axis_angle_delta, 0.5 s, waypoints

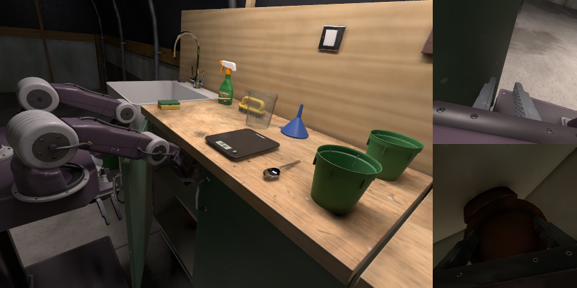R 711 41 592, 81 46 -35, -38 88 28, 105. L 209 -17 526, 8 -83 -56, -100 -9 0, 33. Camera 82 -741 1196, 57 70 -42, 80 -59 10

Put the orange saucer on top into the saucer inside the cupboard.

right position: -0.5 -0.1 0.0; rotation: 0.39 -0.92 0.02 0.6; gripper: 11.0
left position: 0.0 0.0 0.0; rotation: 0.06 -0.42 0.91 0.4
